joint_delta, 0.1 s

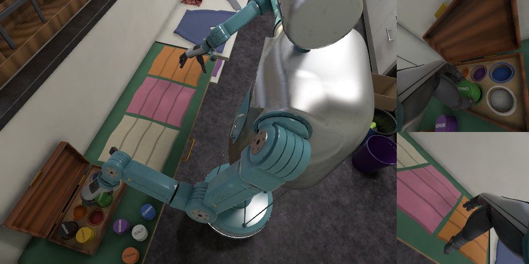R joints 42 76 -70 126 25 -53 70, 400 -321 903, 0 0 -100, 100 0 0, 96, tips 15 -12 123, 21 106 124, 4 106 125. L joints 24 14 -6 86 -12 -79 49, 534 356 847, 0 0 -100, -71 -71 0, 41, tips 15 -18 124, 21 -74 125, 4 -73 125. Torso joints 371. Base. Camera 162 506 1696, 12 -52 -85, -96 -29 4

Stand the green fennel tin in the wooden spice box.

L498499500492498509503485t501485497i499511498m500505499 B500500500
